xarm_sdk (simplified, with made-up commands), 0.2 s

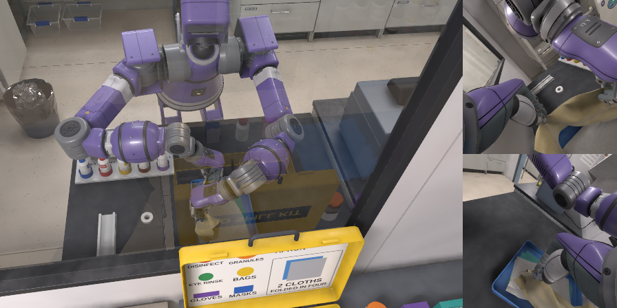R 395 -52 137, 0 -7 -100, 7 100 -7, 0, tips 14 38 125, 17 51 125, 3 47 125, -13 47 121. L 535 -109 162, -2 -8 -100, 27 96 -8, 0, tips 16 -40 125, 22 -52 126, 3 -45 124, -12 -47 122. Base. Camera 1152 -252 1169, -61 22 -76, 28 96 5
right.set_servo_cartesian([395.5, -52.0, 137.1, -175.8, 0.1, 176.2])
right.set_gripper_position(0)
right.move_thumb(13.6, 38.3, 124.6)
right.move_index(17.0, 50.6, 125.2)
right.move_middle(3.2, 47.4, 125.2)
right.move_ring(-12.7, 46.6, 121.3)
left.set_servo_cartesian([534.6, -108.7, 161.7, -175.2, 0.4, 164.5])
left.set_gripper_position(0)
left.move_thumb(15.6, -40.5, 125.3)
left.move_index(21.8, -52.3, 126.3)
left.move_middle(2.8, -45.2, 124.4)
left.move_ring(-12.4, -46.7, 121.8)
base.move(0.0, 0.0, 0.0)

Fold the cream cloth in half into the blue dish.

right.set_servo_cartesian([394.8, -56.5, 136.8, -174.3, -0.2, 174.2])
right.set_gripper_position(1)
right.move_thumb(17.6, 62.1, 114.6)
right.move_index(19.8, 35.5, 118.7)
right.move_middle(4.5, 40.6, 121.7)
right.move_ring(-12.7, 47.0, 121.2)
left.set_servo_cartesian([532.3, -121.1, 162.1, -173.7, 1.0, 164.2])
left.move_thumb(18.3, -72.3, 110.4)
left.move_index(19.0, -32.1, 117.2)
left.move_middle(4.7, -39.2, 120.8)
left.move_ring(-12.4, -47.5, 121.2)
base.move(-0.2, 0.1, 0.0)
